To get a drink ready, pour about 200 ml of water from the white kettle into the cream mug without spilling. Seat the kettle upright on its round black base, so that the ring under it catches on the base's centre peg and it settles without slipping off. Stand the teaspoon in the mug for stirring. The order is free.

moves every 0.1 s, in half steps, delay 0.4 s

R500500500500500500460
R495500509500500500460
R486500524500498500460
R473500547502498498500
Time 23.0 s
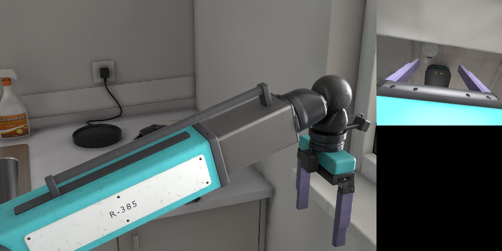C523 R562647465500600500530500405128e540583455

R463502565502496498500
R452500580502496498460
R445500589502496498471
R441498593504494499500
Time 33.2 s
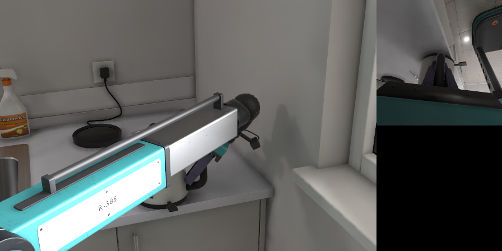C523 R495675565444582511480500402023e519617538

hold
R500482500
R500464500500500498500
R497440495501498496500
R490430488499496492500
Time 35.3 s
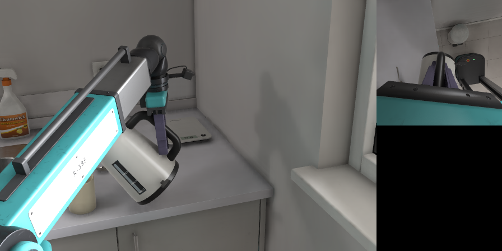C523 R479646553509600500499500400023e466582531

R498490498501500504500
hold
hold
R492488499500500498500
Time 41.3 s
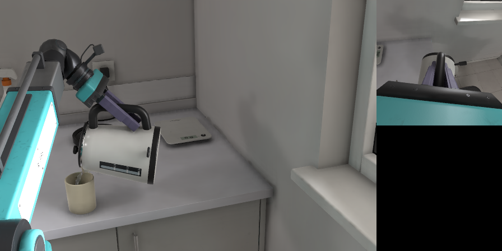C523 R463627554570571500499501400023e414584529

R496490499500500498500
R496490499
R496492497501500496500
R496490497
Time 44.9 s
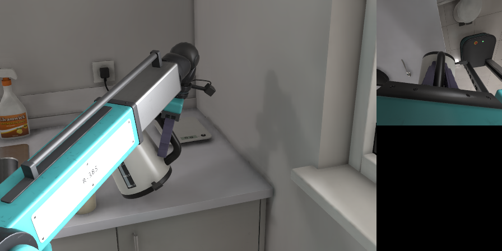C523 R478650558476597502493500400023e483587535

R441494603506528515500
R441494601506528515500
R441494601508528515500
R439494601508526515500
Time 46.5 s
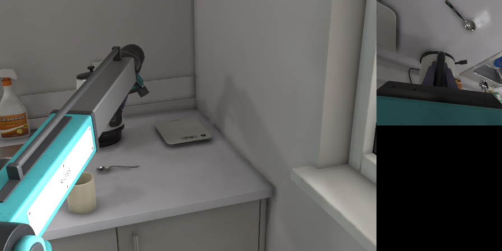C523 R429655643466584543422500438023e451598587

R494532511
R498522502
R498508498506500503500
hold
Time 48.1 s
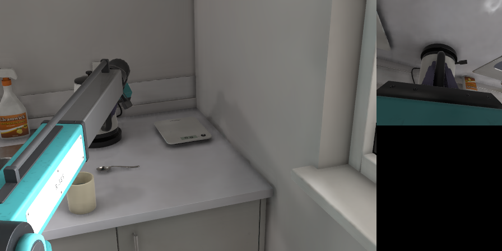C523 R420666658469580551415500448023e439610598

hold
R500498498509500505500
R502506500511500508500
R502512500
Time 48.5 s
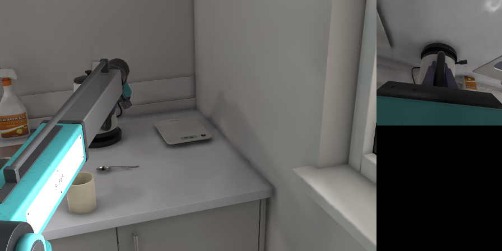C523 R420665658469580551415501448023e439610597

R502510498
R500506498
R498508500500500502533
R500504500
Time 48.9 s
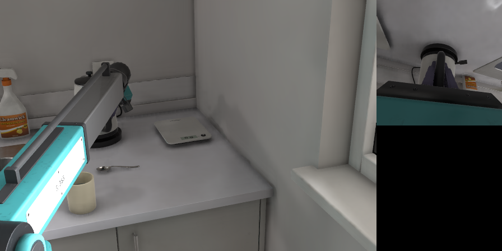C523 R420667659468578553415500448023e440612596

hold
hold
hold
hold
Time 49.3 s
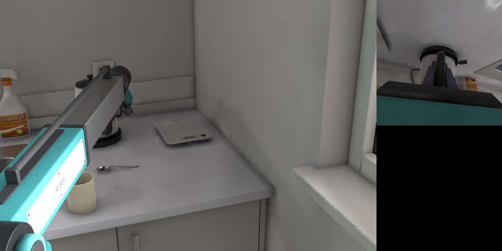C523 R420670659468579552415500448023e440615597

R500502500
hold
hold
hold
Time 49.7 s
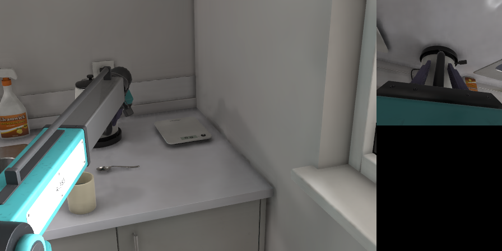C523 R420670659467578553415500448056e440615597

hold
R500502500
R502504500
hold
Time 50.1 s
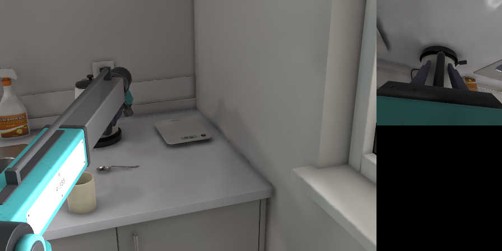C523 R420670659467578553415500448056e440616597

hold
hold
R508490487
R518478472498500498500
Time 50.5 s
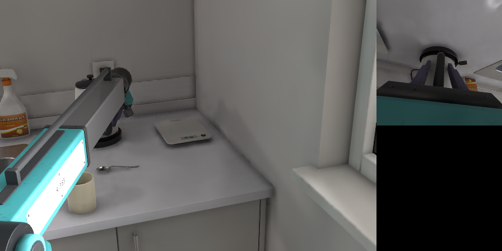C523 R420671659467578553415500448056e440616597

R531466452496500497500
R539458439495498495478
R545460425493490491500
R545470424492482487500
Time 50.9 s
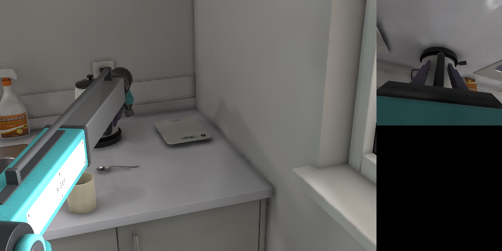C523 R421670658467578553415500448056e441616596

R537488437492474483500
R524506455492468483500
R516516470492466483500
R515518476492466483500
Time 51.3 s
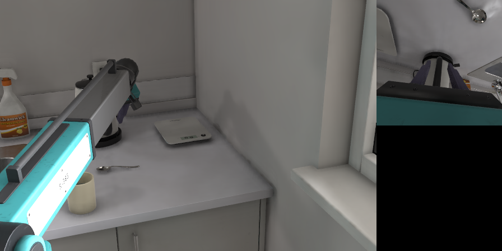C523 R428663646469581550416501445056e446607587

R515518476494466485500
R515516476494466485500
R516516474494464487500
R516514474494464487500
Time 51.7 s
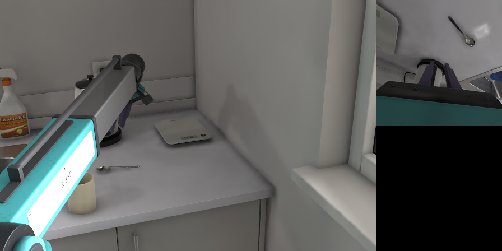C523 R435663635470588538432508427034e451604583

R516514472493464489500
R516514472491464491500
R518512472491464491500
R518512472493464491500
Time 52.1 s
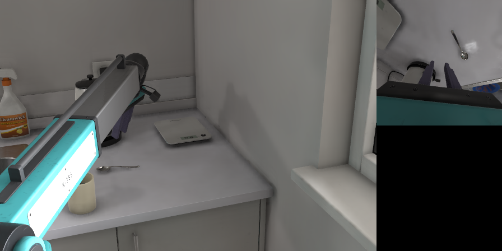C523 R438667630471592527454511412034e453604586

R516512470493462493500
R516514470493462495500
R514520472491462495500
R512528471490464497500
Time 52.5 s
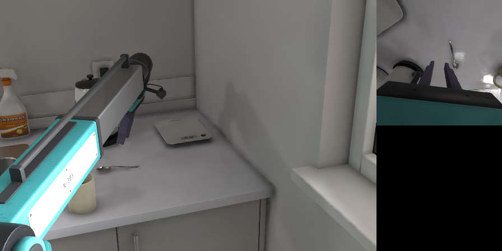C523 R441669625472595516476509403034e456604589

R506538473492468497500
R503546476494474499500
R496544485496484499500
R495536493
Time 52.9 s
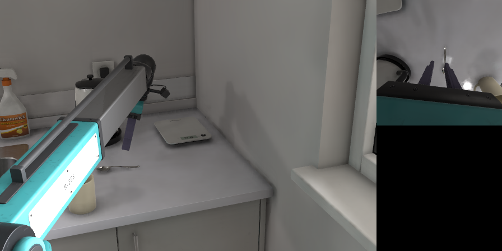C523 R444673618474597502507504400034e458606591

R496518497
R498506498500500500500
hold
R500500500
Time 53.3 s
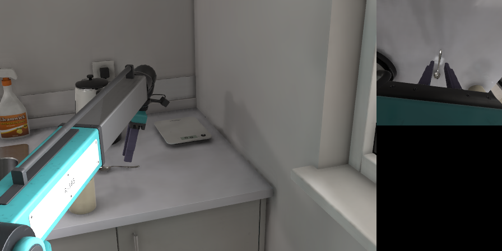C523 R444682614475597494522500403034e457614593

hold
R500500500
R500506500
R500510500
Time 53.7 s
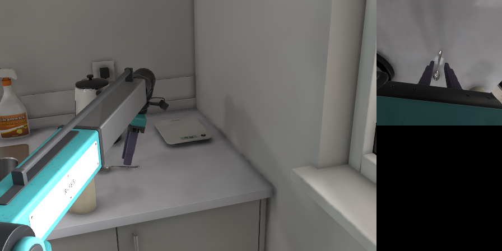C523 R444683613475597494522500403034e457616593

R500510500
R500510500
R500510500
R500510500
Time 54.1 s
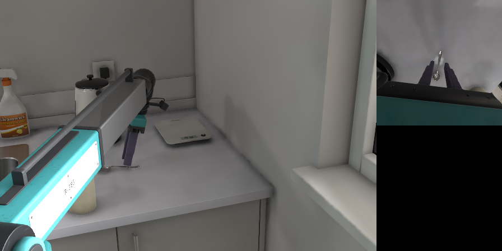C523 R444684613475597494522500403034e457616593

R502510500
R502510500
R500508500
R500506500
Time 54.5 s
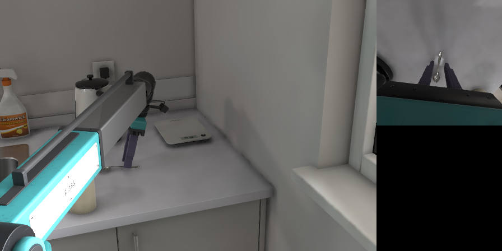C523 R444686613475597494522500403034e457618593

R500506500
R500508500
R500508500
R500500500
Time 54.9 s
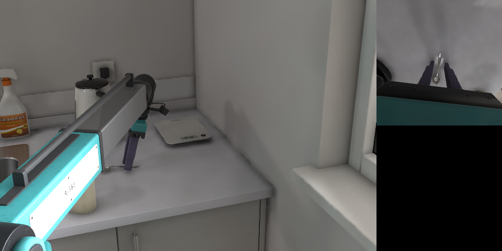C523 R444688613475597494522500403034e457620593

hold
hold
hold
hold
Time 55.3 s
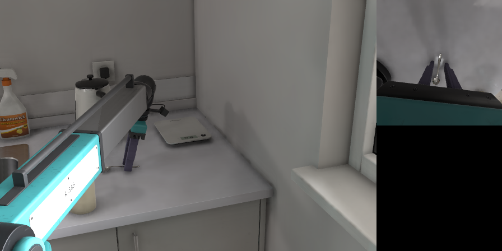C523 R444689613475597494522500403034e457621593

hold
hold
R500498500500500500466
hold
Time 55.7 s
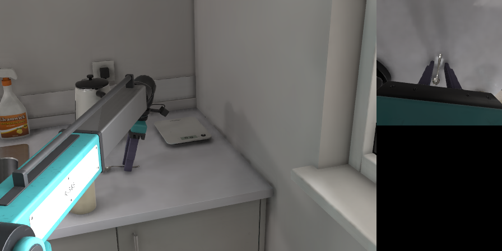C523 R444689613475597494522500403034e457621593

hold
hold
hold
hold
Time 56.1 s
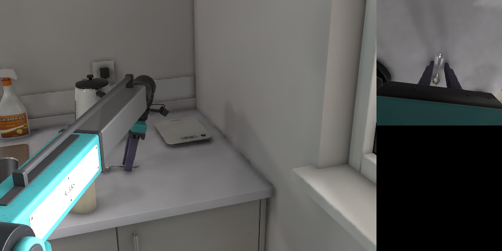C523 R444689613475597494522500403034e457621593

hold
R500492500
R500484500
R500472500
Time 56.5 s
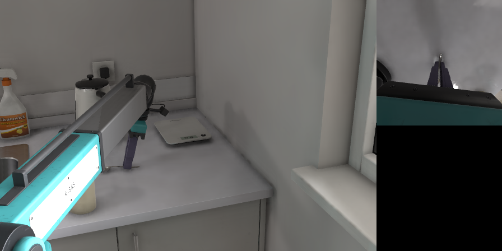C523 R444689613475597494522500403007e457621593

R500466498
R500470500
R500478500
R500488500
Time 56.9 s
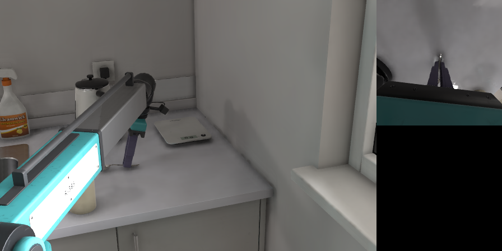C523 R444687613475597494522500403007e457619593

hold
hold
hold
R501486492501500494500
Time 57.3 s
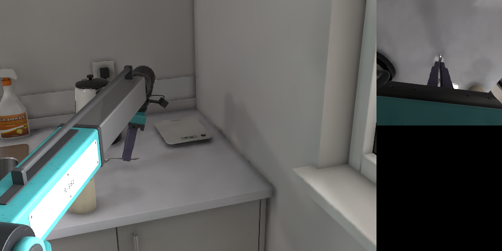C523 R444681613475597494522500403007e457614593

R501470482504500486500
R498452471505500478500
R497442461506500473500
R496434453507500467500
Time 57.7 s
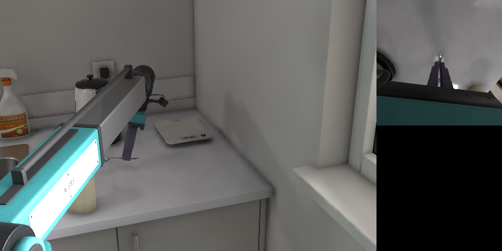C523 R444681613475597494522500403007e457614593

R493432447507500463500
R490432444508500461500
R488436444509500463500
R486442441509500463500
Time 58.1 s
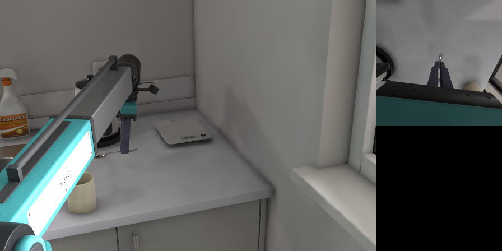C523 R444672608489599498522500403007e448604585

R486444440507500463500
R483450437508500461500
R481452435508500461500
R479456432507500463500
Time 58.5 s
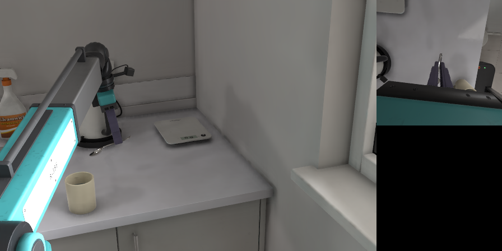C523 R442657595518598505522501403007e430593569

R479460432507500463500
R477462434507502463500
R473462434507502463500
R471464431507500463500
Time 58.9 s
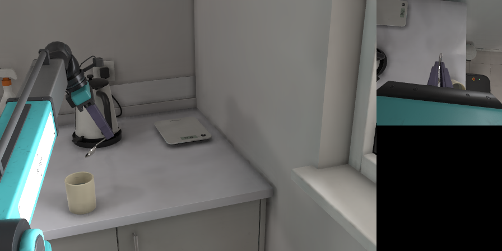C523 R438647584541590511523501403007e411589552

R473470432509500463500
R474490440509502467500
R477516450506502473500
R482544469503500482500
